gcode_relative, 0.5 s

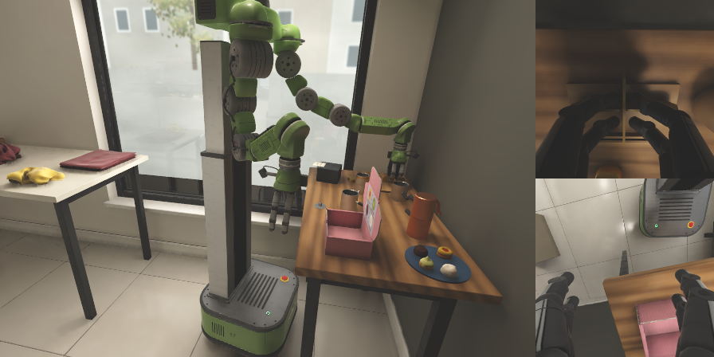R 277 -366 923, 0 0 -100, 0 100 0, 126, tips 18 -74 147, 18 74 147, -18 74 147, -18 -74 147. L 611 361 846, 0 1 -100, 17 -99 -1, 13, tips 18 14 147, 18 -15 147, -18 -14 146, -18 14 146. Base. Camera 475 -1053 1308, -33 87 -35, 93 36 3

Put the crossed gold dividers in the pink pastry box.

T2 G91 G1 X0.3 Y1.5 Z13.1 A0.0 B-0.4 C0.5 S18.0
